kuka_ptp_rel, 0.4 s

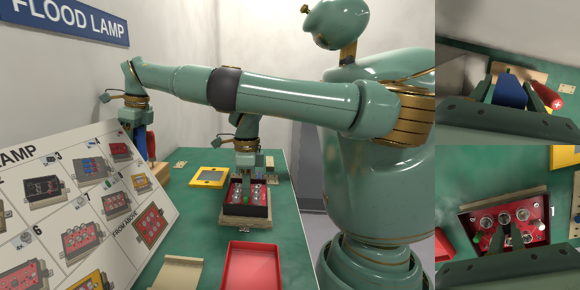R joints 106 -7 -93 94 -124 105 -111, 397 114 830, -1 0 -100, -1 -100 0, 15. L joints 116 3 -91 35 126 -107 65, 722 96 946, 17 -2 -98, -2 -100 2, 64. Torso joints 182. Base. Camera 364 729 1137, 17 -95 -27, -99 -17 -3

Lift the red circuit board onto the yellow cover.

R: PTP_REL {A1 2.06, A2 0.04, A3 1.32, A4 0.06, A5 1.49, A6 1.28, A7 -0.66}
R: GRIP(0.0)
L: PTP_REL {A1 1.27, A2 8.36, A3 -0.89, A4 18.90, A5 0.75, A6 0.31, A7 10.36}
